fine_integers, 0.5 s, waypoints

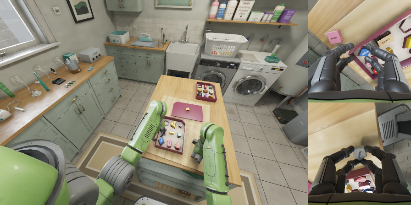R 409 -153 54, 1 0 -100, -93 36 -1, 22, tips 19 -19 146, 18 19 147, -18 7 146, -18 -6 146. L 455 101 87, 1 0 -100, 79 -61 1, 27, tips 18 21 147, 18 -22 146, -18 -22 146, -18 21 146. Base. Head 15 45. Camera 84 23 748, 69 18 -70, 26 -97 1
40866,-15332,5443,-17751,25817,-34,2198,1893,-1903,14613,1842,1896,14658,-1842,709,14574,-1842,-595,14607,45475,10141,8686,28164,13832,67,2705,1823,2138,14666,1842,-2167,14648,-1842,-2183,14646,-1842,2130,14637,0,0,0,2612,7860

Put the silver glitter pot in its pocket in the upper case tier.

45665,-12875,10230,-17856,25437,-127,721,1793,-1402,14512,1842,1045,14358,-1842,348,14395,-1842,-278,14410,45493,10127,10198,28236,13867,-22,2690,1823,2180,14661,1842,-2178,14643,-1842,-2193,14640,-1842,2054,14625,-17,-4,-1,2610,7859
